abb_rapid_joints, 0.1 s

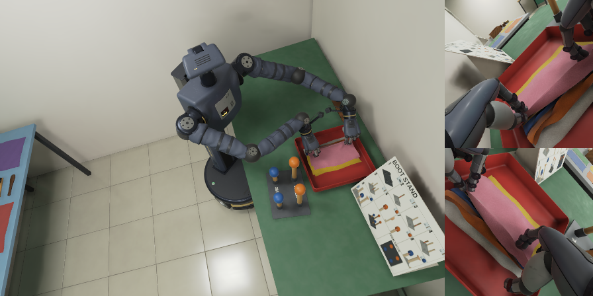R joints 67 -13 -85 63 40 -92 103, 524 158 45, -16 13 -98, 88 -43 -20, 66, tips 15 6 124, 24 87 125, 6 88 125, -10 40 66, -21 39 59. L joints 49 39 -40 63 87 -58 -53, 666 276 57, 14 -10 -98, -60 79 -17, 0, tips 15 -37 126, 24 -49 125, 8 -50 127, -10 -43 56, -22 -42 51. Torso joints 694. Base. Camera 889 -601 1489, -46 29 -84, 76 61 -21
T_ROB_R: MoveAbsJ [66.8,-13.1,-84.8,63.2,40.0,-92.1,102.8], vmax, fine, tool0;
T_ROB_R: g_MoveTo 66.4;
T_ROB_R: Set_thumb [14.9,6.0,124.1];
T_ROB_R: Set_index [23.5,87.2,125.3];
T_ROB_R: Set_middle [6.0,87.7,125.4];
T_ROB_R: Set_ring [-10.2,40.2,65.9];
T_ROB_R: Set_little [-21.5,39.0,59.3];
T_ROB_L: MoveAbsJ [48.8,38.9,-40.1,63.1,87.0,-58.5,-53.2], vmax, fine, tool0;
T_ROB_L: g_MoveTo 0.0;
T_ROB_L: Set_thumb [15.4,-37.2,126.0];
T_ROB_L: Set_index [23.8,-48.8,125.3];
T_ROB_L: Set_middle [8.5,-50.2,126.9];
T_ROB_L: Set_ring [-9.9,-43.0,55.7];
T_ROB_L: Set_little [-22.1,-41.8,50.9];
Set_torso [693.9];
Set_base [0.0,0.0,0.0];

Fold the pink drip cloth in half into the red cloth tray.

T_ROB_R: MoveAbsJ [66.7,-13.3,-84.8,63.5,39.9,-92.4,103.0], vmax, fine, tool0;
T_ROB_R: g_MoveTo 65.9;
T_ROB_R: Set_thumb [15.0,6.7,123.9];
T_ROB_R: Set_index [23.5,87.1,125.2];
T_ROB_R: Set_middle [6.0,87.8,125.4];
T_ROB_R: Set_ring [-10.3,40.2,66.1];
T_ROB_R: Set_little [-20.8,39.4,59.1];
T_ROB_L: Set_thumb [17.1,-60.2,117.6];
T_ROB_L: Set_index [20.9,-39.1,121.4];
T_ROB_L: Set_middle [5.5,-39.2,121.0];
T_ROB_L: Set_ring [-10.0,-42.7,55.9];
T_ROB_L: Set_little [-21.8,-41.9,50.9];
Set_base [0.2,0.0,0.0];
